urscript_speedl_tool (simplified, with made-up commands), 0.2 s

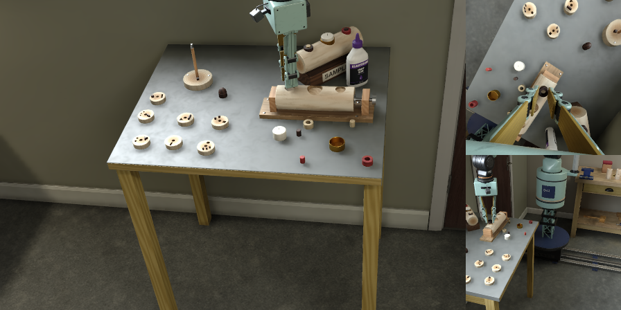R 34 991 1450, 0 100 0, -21 0 98, 25. Camera 1109, -8 65 76, 99 12 0

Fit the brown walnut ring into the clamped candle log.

speedl(in_tool([0.007, 0.000, 0.030, 0.00, 0.00, 0.30]), a=5)
rq_move(255)
